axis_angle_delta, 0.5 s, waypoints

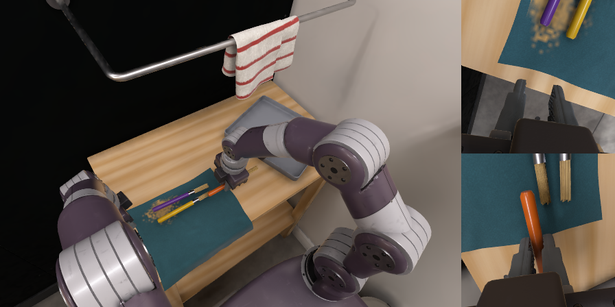R 410 -137 62, 12 -1 -99, 99 -1 12, 14. L 458 156 65, 4 -17 -98, -99 -16 -1, 30. Base. Camera 92 150 785, 45 -40 -80, -58 -81 8

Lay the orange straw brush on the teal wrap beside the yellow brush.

right position: -0.1 12.3 -1.4; rotation: 0.40 0.91 -0.06 1.6; gripper: 1.0
left position: 0.0 0.0 0.0
